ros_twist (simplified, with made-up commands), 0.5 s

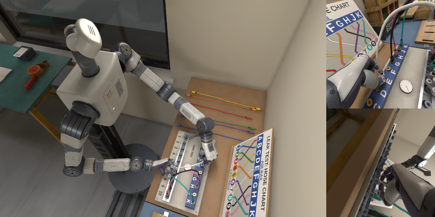R 458 -170 33, 87 -37 -31, 41 91 5, 0, tips 15 37 105, 19 60 108, 7 45 63, -10 43 56, -22 42 51. L 588 -85 69, -23 -28 -93, -74 67 -2, 0, tips 19 -39 123, 15 -62 126, 7 -45 63, -10 -43 56, -22 -42 51. Base. Camera 602 -540 1203, -24 54 -81, 95 30 -8

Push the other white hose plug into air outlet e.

right_twist: {linear: {x: 0.000, y: 0.000, z: 0.000}, angular: {x: 0.00, y: 0.00, z: 0.00}}
right_gripper: {position: 0.014}
right_thumb: {thumb_x: 0.000, thumb_y: -0.029, thumb_z: 0.006}
right_index: {index_x: -0.005, index_y: 0.027, index_z: 0.003}
right_middle: {middle_x: 0.000, middle_y: -0.003, middle_z: 0.017}
right_ring: {ring_x: 0.001, ring_y: -0.002, ring_z: 0.011}
right_little: {little_x: -0.001, little_y: -0.001, little_z: 0.005}
left_twist: {linear: {x: 0.000, y: 0.000, z: 0.000}, angular: {x: 0.00, y: 0.00, z: 0.00}}
left_gripper: {position: 0.005}
left_thumb: {thumb_x: -0.001, thumb_y: 0.021, thumb_z: 0.005}
left_index: {index_x: -0.002, index_y: -0.018, index_z: 0.004}
left_middle: {middle_x: 0.000, middle_y: 0.001, middle_z: 0.002}
left_ring: {ring_x: 0.000, ring_y: 0.000, ring_z: 0.000}
left_little: {little_x: 0.001, little_y: 0.001, little_z: 0.002}
cmd_vel: {linear: {x: 0.000, y: 0.000}, angular: {z: 0.000}}
